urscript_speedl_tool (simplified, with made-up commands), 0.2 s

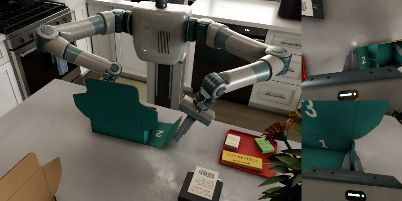R -236 777 921, -26 57 -78, -95 0 32, 9. L 109 743 796, -45 89 -8, -86 -42 29, 0. Base. Camera 808, 0 58 82, 100 -1 0

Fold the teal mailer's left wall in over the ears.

right: speedl(in_tool([-0.002, 0.001, 0.001, 0.00, 0.00, 0.00]), a=5)
right: rq_move(238)
left: speedl(in_tool([-0.001, 0.076, -0.042, -0.08, 0.72, -0.01]), a=5)
left: rq_move(225)
set_base([0.000, 0.000, 0.00])
